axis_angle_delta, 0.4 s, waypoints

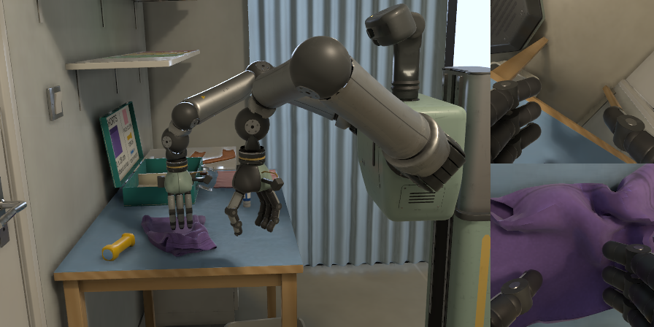R 633 -159 847, -1 0 -100, -16 99 0, 52, tips 0 -36 145, 23 34 146, 0 34 146, -23 34 146. L 432 129 932, 3 0 -100, 82 57 3, 54, tips 0 37 145, 23 -35 147, 0 -35 147, -23 -35 147. Base. Camera 439 1238 1352, 0 -97 -24, -100 0 -3

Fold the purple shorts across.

right position: 1.2 -2.9 -1.2; rotation: -0.80 -0.59 -0.07 0.2; gripper: 5.6; thumb: 0.0 -0.2 0.0; index: 0.0 0.2 0.0; middle: 0.0 0.3 0.0; ring: 0.0 0.2 0.0
left position: 0.0 0.0 0.0; gripper: 5.3; thumb: 0.0 0.0 0.0; index: 0.0 0.0 0.0; middle: 0.0 0.0 0.0; ring: 0.0 0.0 0.0
base: 0.0 0.0 0.0
